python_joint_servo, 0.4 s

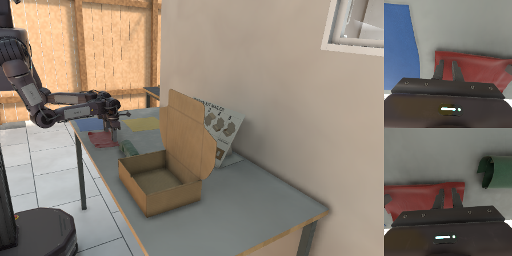R joints 14 -4 -19 80 8 -94 8, 506 -92 829, 0 0 -100, 4 -100 0, 18. L joints 14 -4 -25 79 32 -94 -4, 497 81 829, 0 0 -100, 4 -100 0, 20. Torso joints 819. Base. Camera 176 -1575 1461, 46 82 -34, 88 -47 6
right.servo_j([0.240, -0.067, -0.329, 1.394, 0.148, -1.643, 0.144])
right.gripper.move(0.018)
left.servo_j([0.245, -0.071, -0.438, 1.386, 0.551, -1.644, -0.068])
left.gripper.move(0.020)
torso.move(0.819)
base.move(0.000, 0.000, 0.000)

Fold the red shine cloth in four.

right.servo_j([0.205, -0.041, -0.355, 1.487, 0.156, -1.649, 0.158])
right.gripper.move(0.023)
left.servo_j([0.210, -0.035, -0.465, 1.487, 0.510, -1.653, 0.003])
left.gripper.move(0.024)
